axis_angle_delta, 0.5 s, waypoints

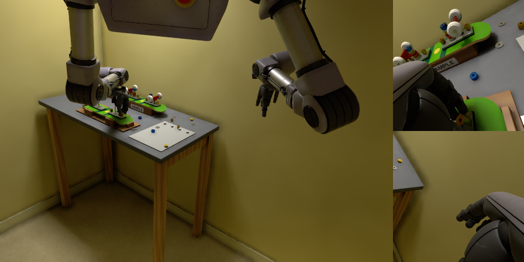R 306 -330 1006, 0 0 -100, 100 0 0, 96, tips 15 -12 123, 26 105 124, 5 106 125, -16 106 122, -40 102 103. L 483 292 848, -1 -1 -100, -98 17 1, 14, tips 15 -32 124, 22 -61 125, 5 -62 125, -11 -40 61, -27 -38 55. Base. Camera -693 -130 1348, 90 4 -43, 9 -99 8

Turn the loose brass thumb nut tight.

right position: 0.0 0.0 0.0; rotation: 0.50 -0.83 0.22 0.1
left position: 0.1 0.0 0.1; rotation: 0.08 -0.09 0.99 8.3; gripper: 1.5; thumb: 0.0 0.0 0.0; index: 0.0 -0.1 0.0; middle: 0.0 0.0 0.0; ring: 0.0 0.0 0.5; little: 0.0 0.0 0.4
base: 0.0 0.0 0.0
